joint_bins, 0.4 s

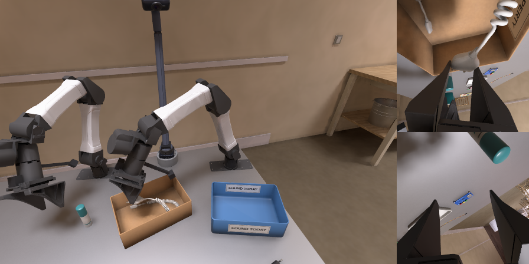R joints -21 -21 126 44 69 2, 322 -334 121, 56 16 -81, 20 93 32, 75. L joints 61 19 90 38 91 -27, 305 -89 108, 28 -47 -83, 96 11 26, 34. Camera 759 93 644, -84 6 -54, 8 100 -1

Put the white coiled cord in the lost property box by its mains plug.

128 128 128 128 128 128 255 128 147 152 86 132 125 100
